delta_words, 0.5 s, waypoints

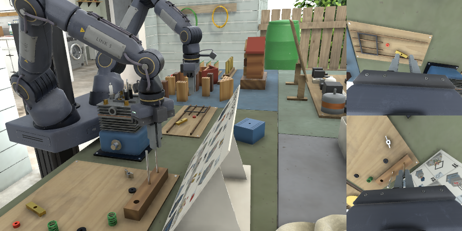R -67 339 713, 0 100 0, 80 0 60, 5. L 65 308 1151, 0 100 0, -26 0 -96, 26. Base. Camera 462, -2 34 94, 100 5 0

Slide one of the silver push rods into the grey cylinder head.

R up 28 away 2 tipaway 0 close 5 L right 0 B500500500
